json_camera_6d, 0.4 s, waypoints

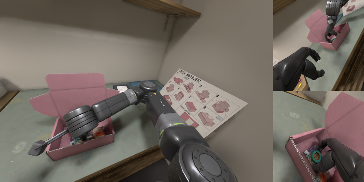R -258 194 418, -9 78 62, -74 -46 48, 54, tips 15 11 124, 24 80 125, 7 79 125, -10 42 58, -22 40 53. L -399 226 171, -11 61 79, -17 77 -62, 40, tips 15 -20 125, 21 -75 125, 5 -75 125, -9 -38 58, -21 -38 54. Base. Head -50 26. Camera 458, 15 -82 -55
{"right": {"position": [-0.258, 0.194, 0.418], "rotation": [-0.666, 0.416, -0.620, -0.741, -0.464, 0.485], "gripper": 0.054, "thumb": [0.015, 0.011, 0.124], "index": [0.024, 0.080, 0.125], "middle": [0.007, 0.079, 0.125], "ring": [-0.010, 0.042, 0.058], "little": [-0.022, 0.040, 0.053]}, "left": {"position": [-0.399, 0.226, 0.171], "rotation": [0.979, 0.202, -0.019, -0.170, 0.770, -0.615], "gripper": 0.040, "thumb": [0.015, -0.020, 0.125], "index": [0.021, -0.075, 0.125], "middle": [0.005, -0.075, 0.125], "ring": [-0.009, -0.038, 0.058], "little": [-0.021, -0.038, 0.054]}, "base": [0.000, 0.000, 0.000], "head": [-0.880, 0.459]}

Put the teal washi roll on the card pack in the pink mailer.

{"right": {"position": [-0.253, 0.166, 0.399], "rotation": [-0.666, 0.416, -0.619, -0.741, -0.464, 0.485], "gripper": 0.056, "thumb": [0.015, 0.012, 0.124], "index": [0.024, 0.083, 0.125], "middle": [0.007, 0.081, 0.125], "ring": [-0.010, 0.041, 0.064], "little": [-0.022, 0.040, 0.057]}, "left": {"position": [-0.399, 0.226, 0.171], "rotation": [0.979, 0.202, -0.018, -0.170, 0.769, -0.616], "gripper": 0.040, "thumb": [0.015, -0.019, 0.125], "index": [0.021, -0.075, 0.125], "middle": [0.005, -0.075, 0.125], "ring": [-0.009, -0.038, 0.058], "little": [-0.020, -0.038, 0.054]}, "base": [0.000, 0.000, 0.000], "head": [-0.880, 0.459]}
